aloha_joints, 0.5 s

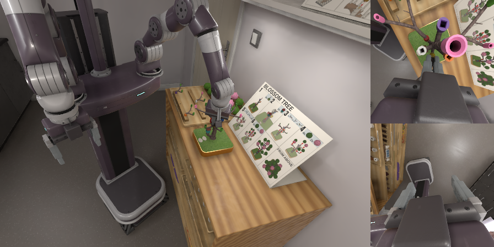R joints 15 1 17 126 0 36 -15, 325 -257 268, 0 0 -100, 0 -100 0, 94. L joints 0 43 3 101 -25 46 137, 445 255 171, -17 30 -94, 88 47 -1, 8. Torso joints 768. Base. Camera 788 -317 701, -52 56 -65, 70 71 6
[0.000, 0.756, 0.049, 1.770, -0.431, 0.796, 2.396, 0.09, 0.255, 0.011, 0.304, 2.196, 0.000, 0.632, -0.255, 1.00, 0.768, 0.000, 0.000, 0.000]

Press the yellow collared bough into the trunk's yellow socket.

[0.000, 0.754, 0.046, 1.768, -0.426, 0.804, 2.391, 0.23, 0.255, 0.012, 0.306, 2.196, 0.000, 0.629, -0.255, 1.00, 0.769, 0.000, 0.000, 0.000]
